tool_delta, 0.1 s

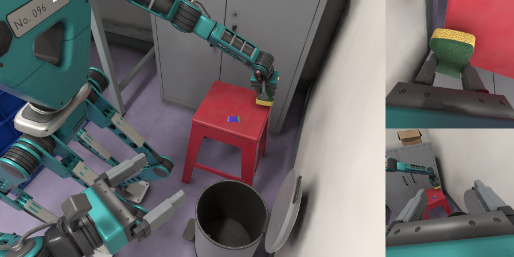R -60 416 246, 73 7 68, 68 -4 -73, 94. L 291 747 848, 28 89 35, -92 16 35, 49. Camera 1244, 0 75 66, 100 0 0

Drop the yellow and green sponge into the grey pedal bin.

R500500500 L499497480500500500498
